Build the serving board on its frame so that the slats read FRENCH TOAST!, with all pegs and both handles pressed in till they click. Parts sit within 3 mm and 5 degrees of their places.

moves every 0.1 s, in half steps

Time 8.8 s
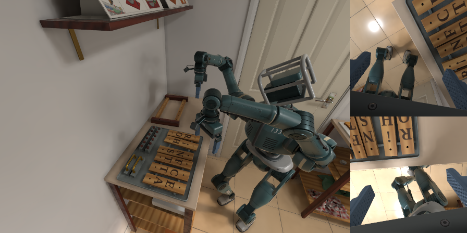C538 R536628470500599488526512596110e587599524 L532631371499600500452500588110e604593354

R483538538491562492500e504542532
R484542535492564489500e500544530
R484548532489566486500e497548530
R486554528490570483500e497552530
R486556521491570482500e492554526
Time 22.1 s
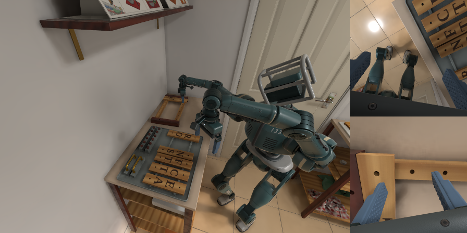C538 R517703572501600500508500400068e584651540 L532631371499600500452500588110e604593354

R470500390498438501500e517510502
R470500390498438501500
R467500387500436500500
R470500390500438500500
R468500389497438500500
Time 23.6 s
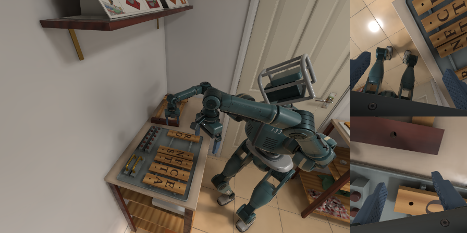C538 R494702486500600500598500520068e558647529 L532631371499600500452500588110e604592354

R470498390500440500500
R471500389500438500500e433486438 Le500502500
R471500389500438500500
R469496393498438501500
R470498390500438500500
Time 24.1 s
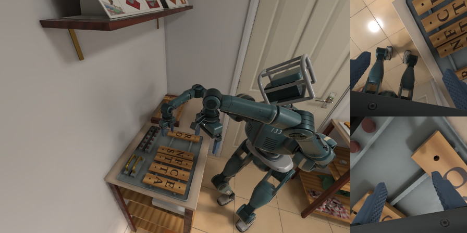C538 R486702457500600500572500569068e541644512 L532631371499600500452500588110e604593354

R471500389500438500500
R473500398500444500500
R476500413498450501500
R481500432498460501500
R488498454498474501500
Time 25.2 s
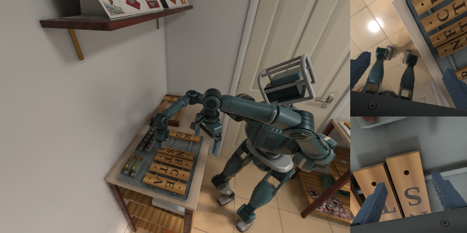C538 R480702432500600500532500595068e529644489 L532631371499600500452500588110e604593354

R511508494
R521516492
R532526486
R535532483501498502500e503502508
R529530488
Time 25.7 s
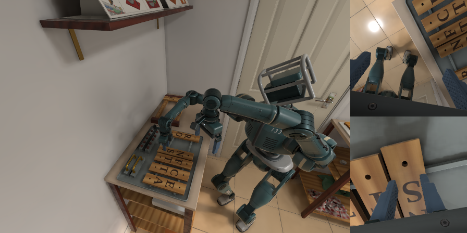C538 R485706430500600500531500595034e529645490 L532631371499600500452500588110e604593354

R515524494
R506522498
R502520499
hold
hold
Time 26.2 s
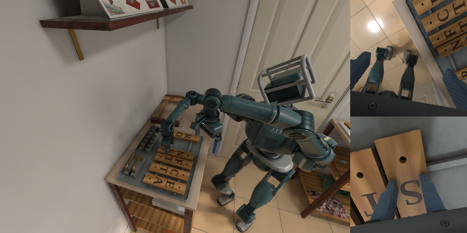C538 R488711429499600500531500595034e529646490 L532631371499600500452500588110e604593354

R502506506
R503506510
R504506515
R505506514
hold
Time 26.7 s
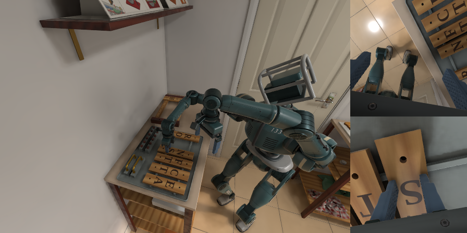C538 R489711431500600500531500595034e530646492 L532631371499600500452500588110e604593354

R501504504
R500498503
R498490504500500500534
R489488506
R479490506
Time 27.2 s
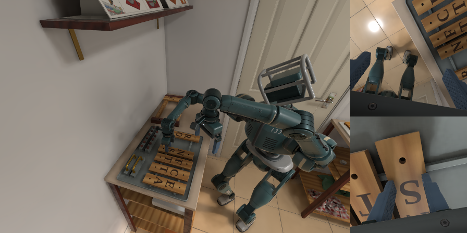C538 R488710432500600500531500595044e530646493 L532631371499600500452500588110e604593354

R469494509
R463494511
R469494509
R479496506
hold
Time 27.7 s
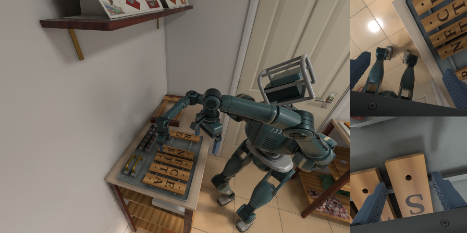C538 R481709433500600500531500595068e529646490 L532631371499600500452500588110e604593354

hold
R500500500
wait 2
R500508500499502498500
R501516502
R500520500
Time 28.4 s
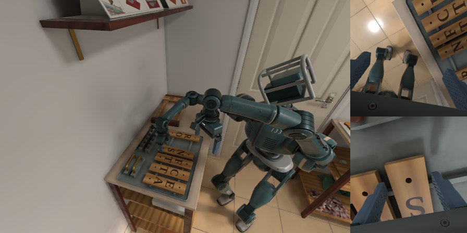C538 R480710434500600499531500595068e529646490 L532631371499600500452500588110e604593354

R498518501
hold
R500504500
hold
R500500500500500500460
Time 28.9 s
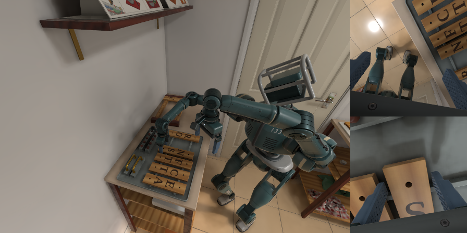C538 R480713434500600499532500595068e529647490 L532631371499600500452500588110e604593354

R500500500500500500460
R500500500500500500460
R500500500500500500460
R500500500500500500490
R500500500500500500490
R500500500500500500490
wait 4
R500480500
R501460502
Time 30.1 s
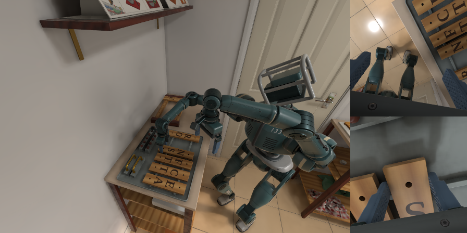C538 R480712434500600500531500595058e529647490 L532631371499600500452500588110e604593354

R504440509
R507434522500506500500
R513446543500528500500
R517466565499554498500
R524486585499566498500
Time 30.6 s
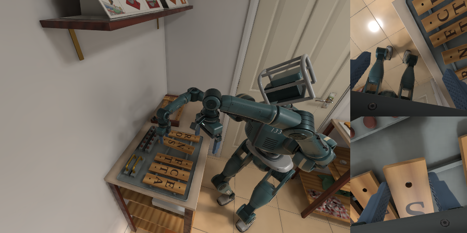C538 R482698442500600500549501587058e533643499 L532631371499600500452500588110e604593354

R526494593499570498500
R529500601502572499500
R528500599502570499500
R528500599499568498500
R528500599499570498500
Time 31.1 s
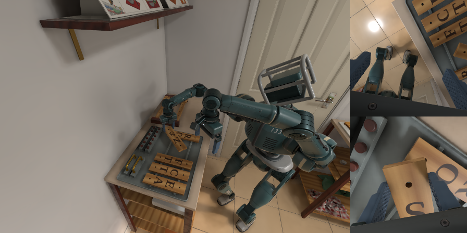C538 R489698468500600500591500541058e546644518 L532631371499600500452500588110e604593354

R529500598499570498500
R529500598500570500500
R528500599500570500500
R528500599500570500500
R526502598499570498500
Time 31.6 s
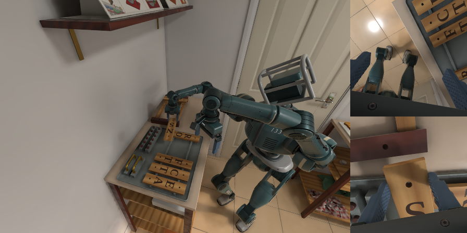C538 R497698494500600500598500479058e562647531 L532631371499600500452500588110e604593354

R528502599500570500500e559514531
R528500597500568500500e555518526 Le500504503
R529498598500570500500
R528498597500570500500
R528500599500570500500
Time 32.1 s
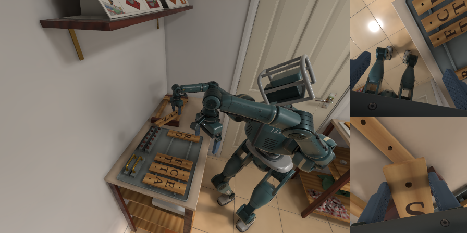C538 R504698519500600500566500424058e576651538 L532631371499600500452500588110e604593355

R528500599500570500500e540510513
R528500599500568500500e534514509
R529500601500570500500
R528502597500568500500
R526502591502564499500
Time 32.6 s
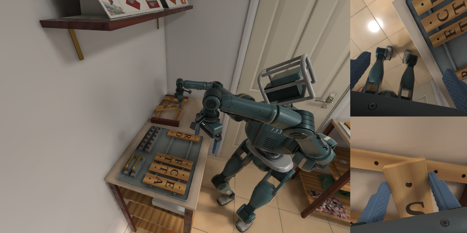C538 R511698545500600499508499400058e585653541 L532631371499600500452500588110e604592354

R521500577502554499500
R515498556501540502500
R511498534501524502500e506508501
R505500516501512502500
R501500504
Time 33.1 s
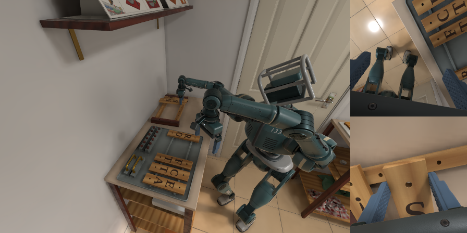C538 R515698559500600500475500403058e587653541 L532631371499600500452500588110e604593354

hold
hold
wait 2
R497500500
hold
hold
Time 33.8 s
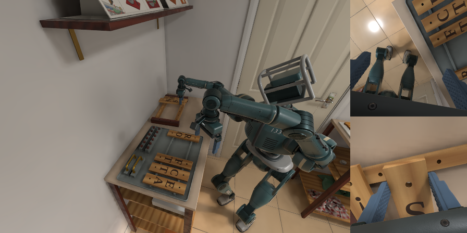C538 R514698559500600500475500403058e587653541 L532631371499600500452500588110e604593354

hold
R502512499
R502528499
R500538500500498500500
R500538500
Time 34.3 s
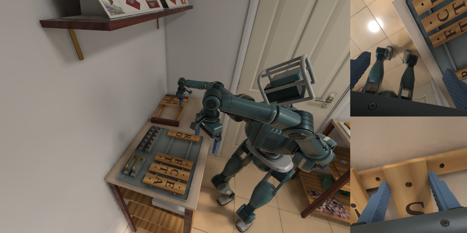C538 R514704558500600500476500403058e587653541 L532631371499600500452500588110e604593354

R500534500500500500500
R500528500
R500520500
R500514500
hold
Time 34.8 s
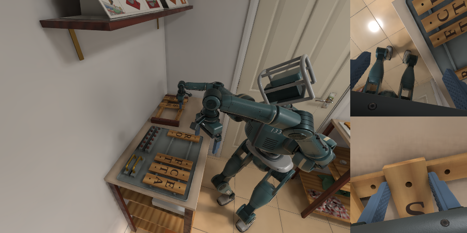C538 R515710558501600500476500403058e587654541 L532631371499600500452500588110e604593354

hold
hold
R500500500500500500510
hold
hold
hold
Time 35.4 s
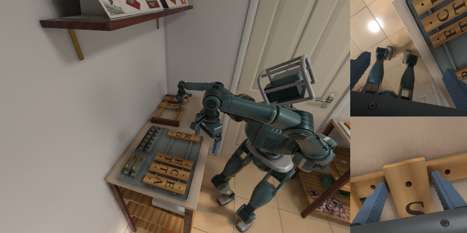C538 R515710558501600500476500403068e587654541 L532631371499600500452500588110e604593354

R500490500
R500470500
R495462484e494502499
R487468452
R479482423
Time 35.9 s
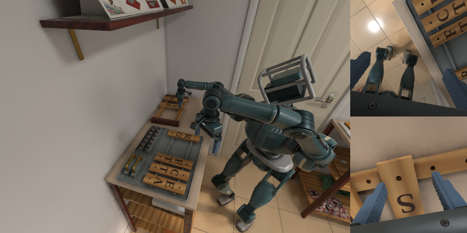C538 R513704554500600500476500403068e587654541 L532631371499600500452500588110e604592354

R474494402500502500500
R472498396
R470500390500502500500
R470500390500502500500e462496489
R471500392e458496487
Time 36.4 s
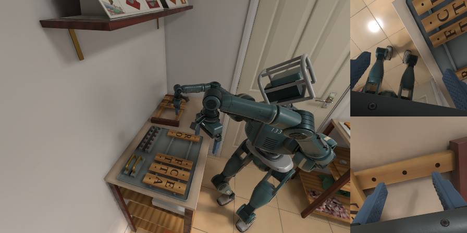C538 R506703525501600500474501403068e580652539 L532631371499600500452500588110e604593354

R470498390e448492481
R470500390500502500500
R471500392
R471500389498502501500
R470500390
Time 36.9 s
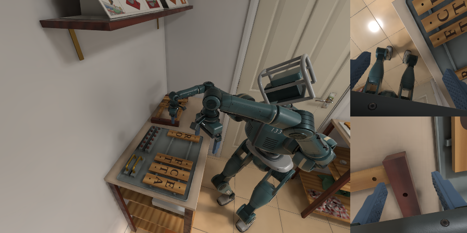C538 R498703496500600500473500404068e565648533 L532631371499600500452500588110e604593354

R469500393498502501500
R471500392
R471498392500502500500
R470498390
R471500392500502500500
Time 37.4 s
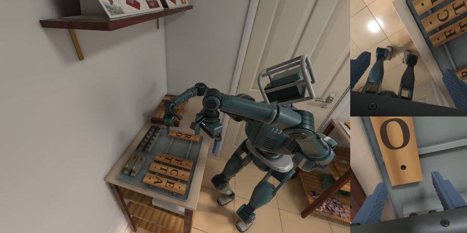C538 R490703468501600501471501404068e548644520 L532631371499600500452500588110e604593354

R471500389498502501500e439484426
R471498389e441484419
R471498392498502501500e446488415
R471500392e452492411 Le499500498
R471500392
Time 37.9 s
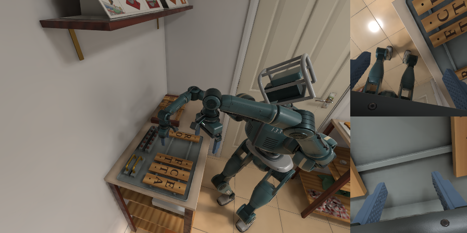C538 R483703439501600500470500405068e533641498 L532631371499600500452500588110e604592354

R471498392500502500500
R473498398
R476500413
R482500433
R489500456
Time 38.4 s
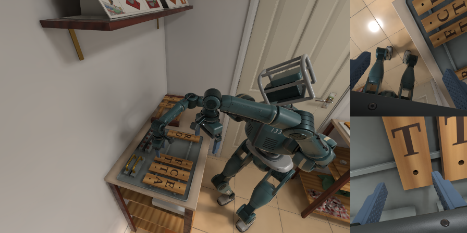C538 R477703418501600500469501405068e526641474 L532631371499600500452500588110e604593354

R493500475
hold
hold
hold
hold
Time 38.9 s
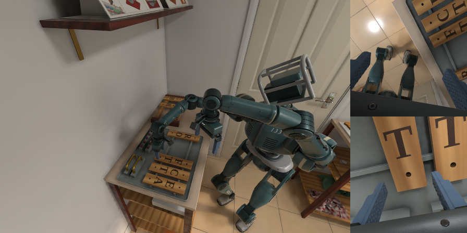C538 R476703415501600500469500405068e526642471 L532631371499600500452500588110e604593354

R498514501
R497528502
R497536502
R497534502500500503500
R498530501
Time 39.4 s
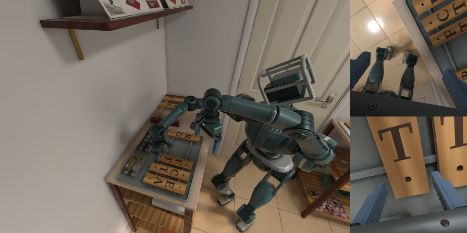C538 R476710415500600500469500405068e525645471 L532631371499600500452500588110e604593354

R500524500500500500500
R500512500
R500504500
hold
R500500500500500500460
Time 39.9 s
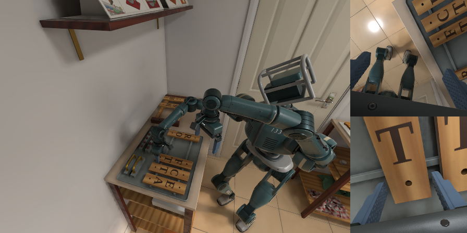C538 R476713415500600500469500405068e525646471 L532631371499600500452500588110e604593354

R500500500500500500460
R500500500500500500460
R500500500500500500490
R500500500500500500490
R500500500500500500490
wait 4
R500480500
R501460502
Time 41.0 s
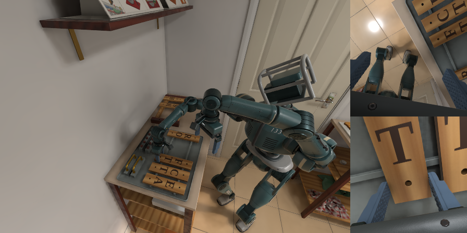C538 R476712415500600500469500405058e525646471 L532631371499600500452500588110e604593354

R503440508
R507434520500494500500
R511446534499470498500
R514466552499446498500
R518486564502432499500
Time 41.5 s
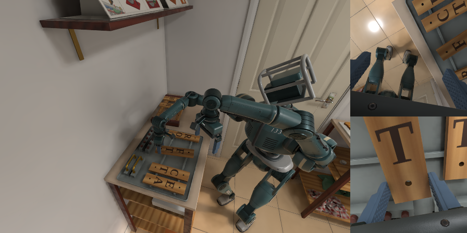C538 R478698422500600499488499401058e527640480 L532631371499600500452500588110e604593354

R520494573502428499500
R522498576502428499500
R521500577500430500500e527496572
R522502576500430500500
R524500577500428497500
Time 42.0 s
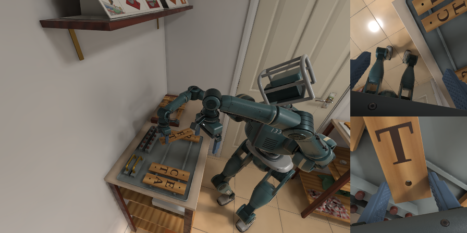C538 R483698440499600500545500411058e533640499 L532631371499600500452500588110e604593354

R522500579502428499500
R522500579502428499500
R522500579502428499500
R522500576502428499500
R522500579502428499500
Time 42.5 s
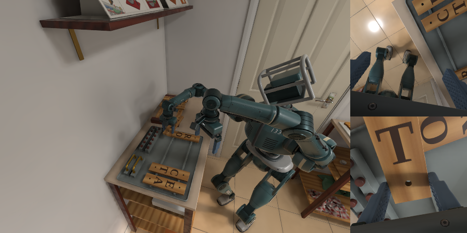C538 R489698462499600499593500463058e543643515 L532631371499600500452500588110e604593354

R522500576502428499500
R521500577502428499500
R522500579502428499500
R524500577502428499500
R522500576502428499500
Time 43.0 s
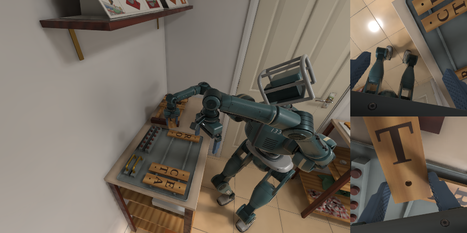C538 R495698482500600499596500527058e556646527 L532631371499600500452500588110e604593354

R522500576502428499500
R522500579502428499500
R522500579503428500500
R522500579501426502500
R522500576500428500500
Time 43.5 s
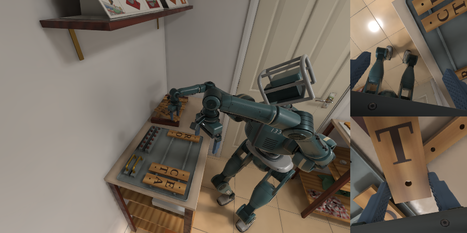C538 R500698500500600500566500575058e568649535 L532631371499600500452500588110e604593354

R520500570502434499500
R515500554503450500500e528512511 Le500498500
R511500537501466502500
R505498516500482500500
R502500506
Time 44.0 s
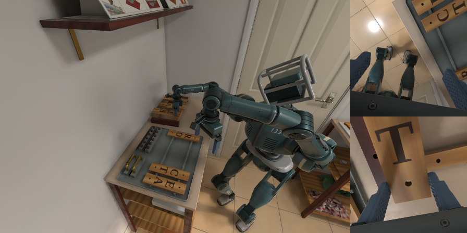C538 R504698515500600499525501597058e575651538 L532631371499600500452500588110e604593354

hold
hold
R499514498501502504500
R499528498
R500534500501500504500
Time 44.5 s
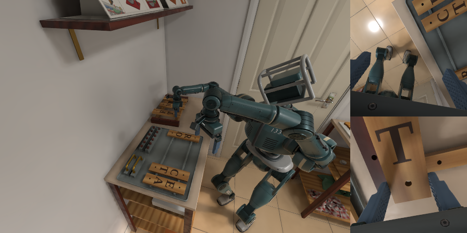C538 R504701515499600500525500597058e576651538 L532631371499600500452500588110e604593354

R500532500501500504500
R500526500
R499520498501500502500
R499516498
R499512498499500498500
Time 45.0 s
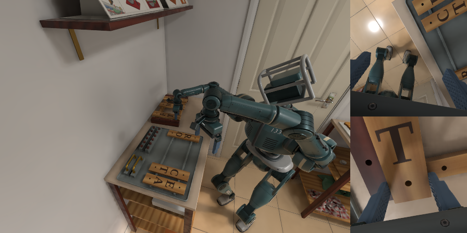C538 R504707515497600501525500597058e576651538 L532631371499600500452500588110e604593354

R500508500499500496500
R500506500498500494500
R500504500499500496500
R500502500499500496500
hold
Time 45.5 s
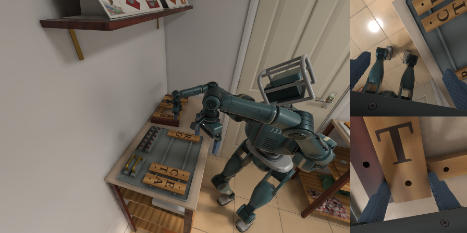C538 R504709514502600500525500597058e574650537 L532631371499600500452500588110e604593354

hold
R500500500501500502510
R500500500500500500500
hold
hold
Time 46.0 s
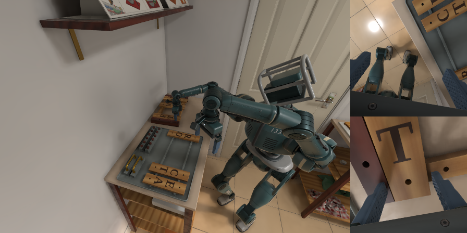C538 R504709514503600499525500597068e574650537 L532631371499600500452500588110e604593354

hold
R500488500
R500470500
R496464478
R489476446501502502500
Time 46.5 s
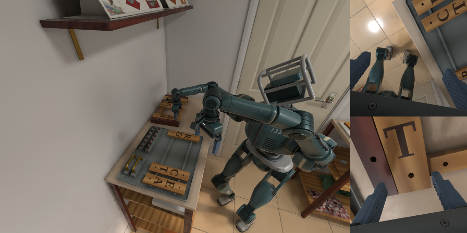C538 R504704513502600499525500597068e574650537 L532631371499600500452500588110e604593354

R480490414501504502500
R476498398500506503500
R475498391500506503500
R477500390500506503500
R479500396
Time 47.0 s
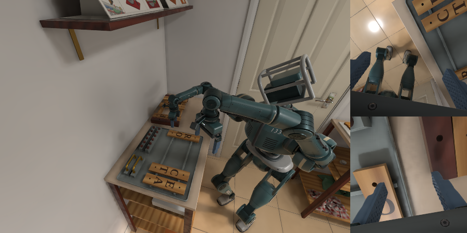C538 R497703485500600500530500595068e560647530 L532631371499600500452500588110e604593354

R482500410501504502500e449486459
R487500432e459484463
R489498456498502501500
R493500478498502501500
R498500491
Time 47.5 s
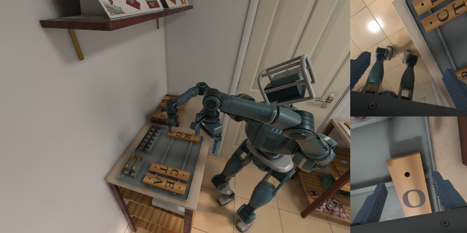C538 R495703472499600500532500595068e551645522 L532631371499600500452500588110e604593354

hold
hold
hold
hold
R500514500500498500500
R499528498499498498500
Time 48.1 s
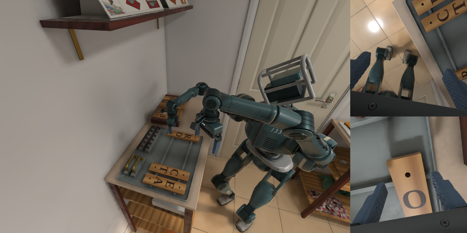C538 R495705472499600500531500595068e550645522 L532631371499600500452500588110e604593354

R499534498499498498500
R499534498
R499530498
R500524500
R500512500
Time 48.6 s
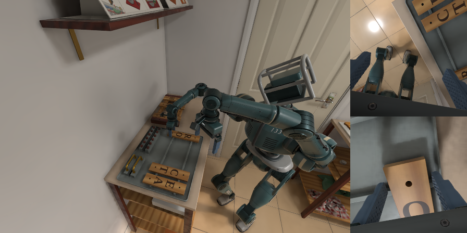C538 R495712471500600500531500595068e550646522 L532631371499600500452500588110e604593354

hold
hold
R500500500500498500460
R500500500500498500460
R500500500500500500460
R500500500500500500490
